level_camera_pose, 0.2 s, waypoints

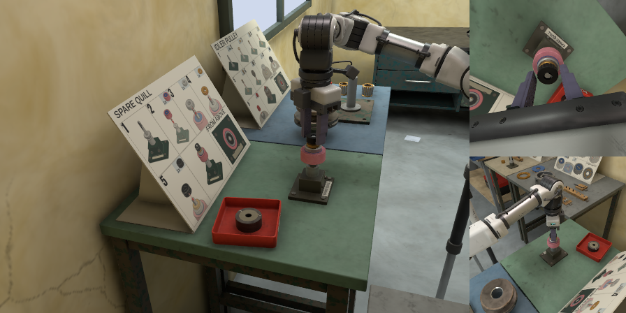R 151 399 824, 0 100 0, 50 1 -86, 39. Camera 545, -3 47 88, 100 6 0
R538600456500600500550501414039

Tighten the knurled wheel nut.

R538600456500600500586500449039
